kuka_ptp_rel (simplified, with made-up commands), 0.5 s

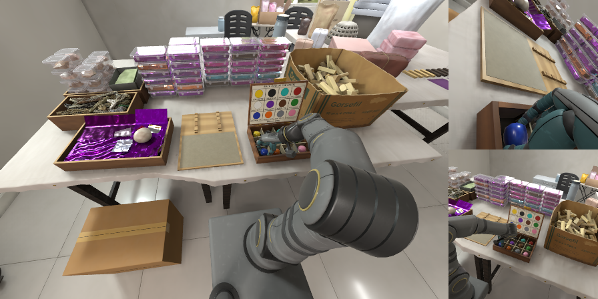R joints 19 -8 -12 126 41 58 -97, 372 -70 35, 0 0 -100, 71 70 0, 17, tips 12 18 105, 13 59 105, 5 38 53. Torso joints 309. Base. Camera 14 148 525, 62 -9 -78, -14 -99 0

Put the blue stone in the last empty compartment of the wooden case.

PTP_REL {A1 -0.08, A2 0.30, A3 -0.02, A4 0.16, A5 0.28, A6 -0.34, A7 -0.36}
GRIP(20.3)
SET_thumb({thumb_x -1.1, thumb_y -9.5, thumb_z 1.1})
SET_index({index_x -1.1, index_y 8.2, index_z 1.3})
